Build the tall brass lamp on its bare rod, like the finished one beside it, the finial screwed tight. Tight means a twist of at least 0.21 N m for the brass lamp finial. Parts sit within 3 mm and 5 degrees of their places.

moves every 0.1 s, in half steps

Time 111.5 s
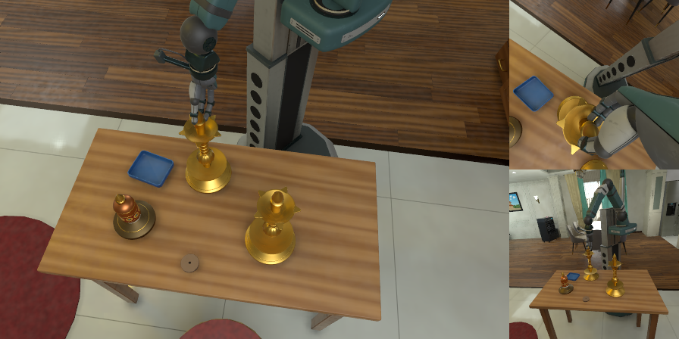C560 R469689391477580444530560574030t516524624i521569625m504571625e521566439

R510500498500570500500
R507500498500546500500
R503498500500522500500
hold
hold
Rt500512497i500492498m501494498
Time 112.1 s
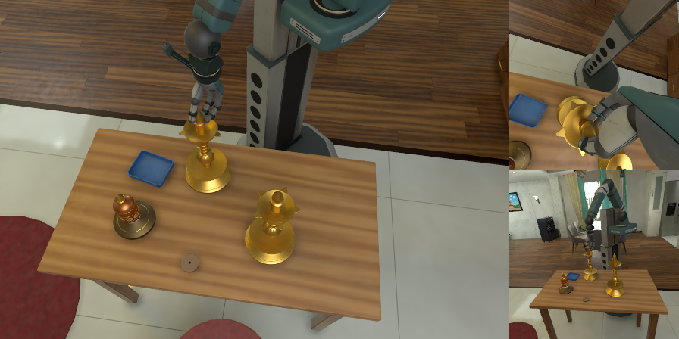C560 R469689391463580453550560563030t515524624i521568625m504571625e522566438

R500498500499496502500t500504499i500497499m500498499
R500498500500484500500t500499500i500501500m500501500
R497498503500468500500t500497500i500503500m500503500
R493500502500440500500t499495500i500505500m500506500
R490500502499414502500m500505500
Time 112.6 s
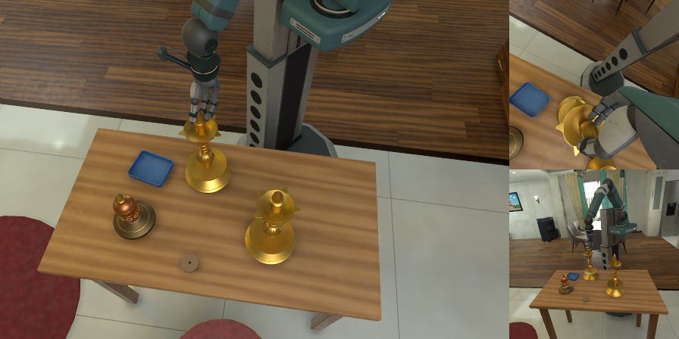C560 R469689391475580446534560573037t515520624i521571625m504573625e522566438

R487500503499394502500i500504500
R487500500500384500500t500499500
R487500494500380500500i500502500
R488500493500378500500
R489500491500378500500
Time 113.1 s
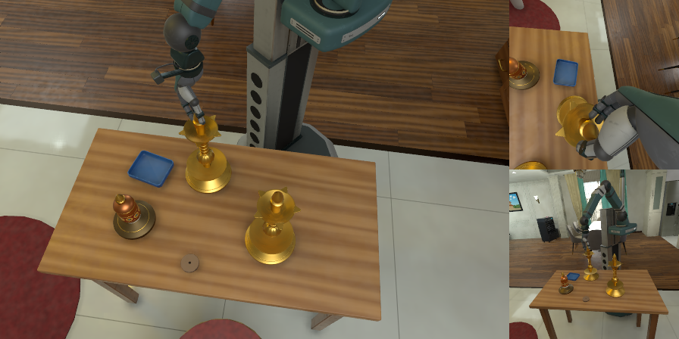C560 R468689391539580454450560562043t515518624i521576625m504576625e517568439

R492500491500380500500
R495500488500380500500
R499500486499378502500
R501500486499378502500
R503498487500380500500
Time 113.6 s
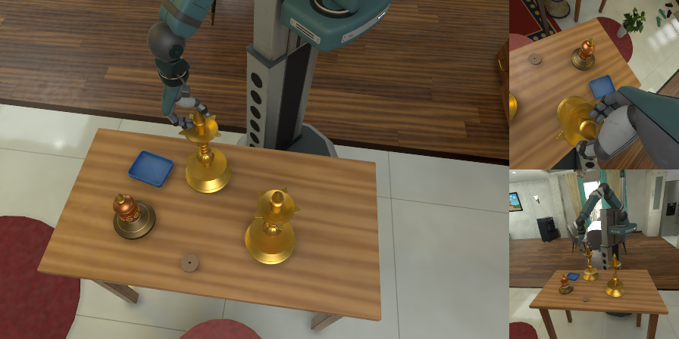C560 R468689389559580512422560484043t515518624i521576625m504576625e513573435

R506500487500380500500
R510500488500378500500
R512500492500378500500
R514500493500380500500
R513500497500380500500
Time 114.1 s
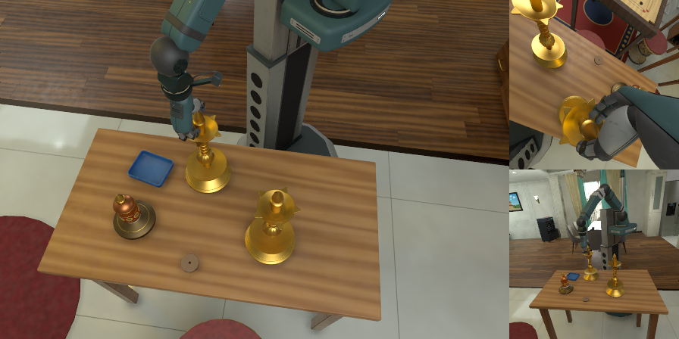C560 R469689389517580558477560424043t515518624i521576625m504576625e514575430

R514500499500380500500
R513498503500388500500
R512500505500400500500
R507500504500426500500
R505500504500452500500
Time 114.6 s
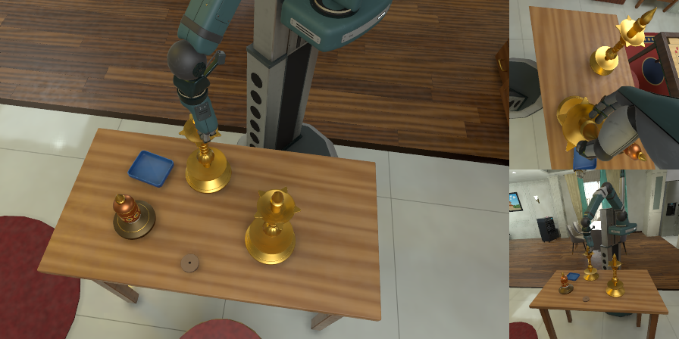C560 R470689389468580551542560432043t515518624i521576625m504576625e518573429

R502500501500476500500
hold
hold
hold
Rt500505500i500490500m500495500
R500500500500502500500
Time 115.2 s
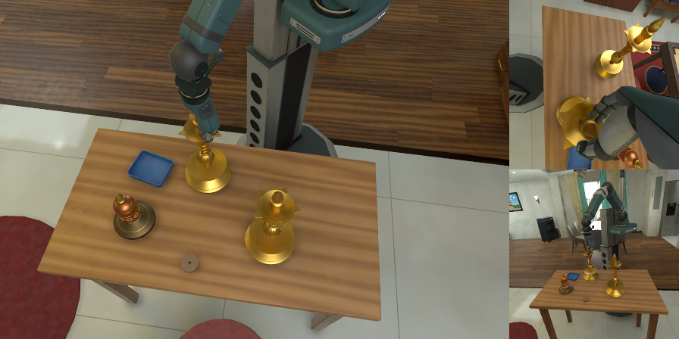C560 R470689389465580549547560435041t515518624i521574625m504575625e519573430

Ri500496500m500495500
R500500500500504500500t500503500i500502500m500495500
R499498502500506500500t500499500m500495500
R499500502500508500500t500505499i499494499m500499499
R499500502500516500500t501515497i499487498m501495498
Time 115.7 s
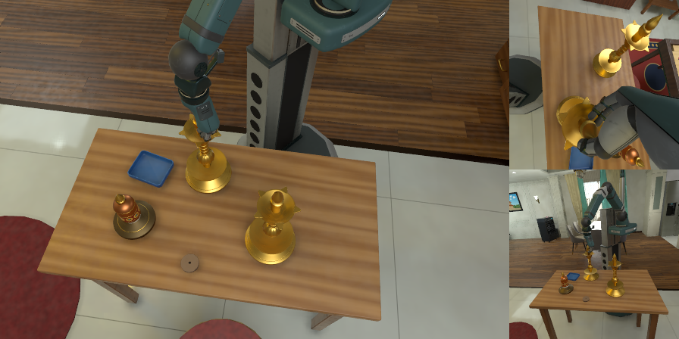C560 R470689389466580550544560434035t515521624i522573625m504571626e519573430

R497500500500528500500t502522494i499483496m501493497
R494500498500554500500t502519495i500486496
R490500497500580500500t503521495i499485496m500491497
R487498497500600500500t504523493i499484495m500490496
R486498501500610500500t505526492i499482495m500489496
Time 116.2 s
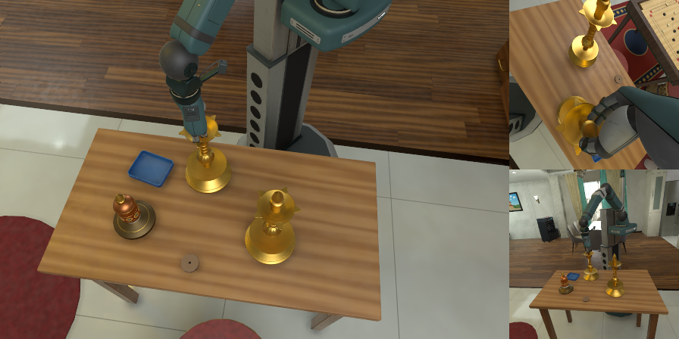C560 R470689389498580560503560420031t514524624i521569625m504571625e516575429

R485500503500616500500
R486498507500616500500
R488498508500616500500
R491500511500616500500
R493500512501618498500
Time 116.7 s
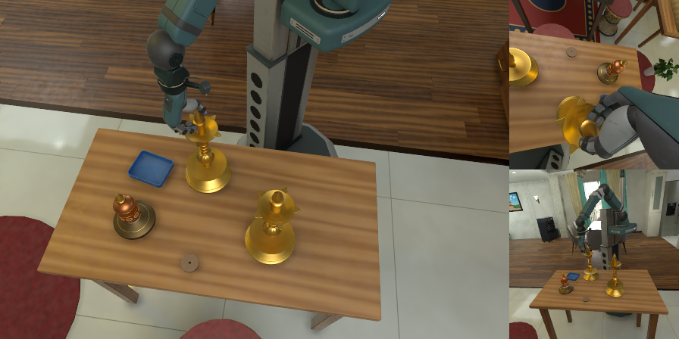C560 R468689389550580532432559457030t514525624i522569625m504571625e513575433

R496500515501616498500
R499500514501616498500
R500498516501616498500
R503498515501610498500
R505500512501602498500
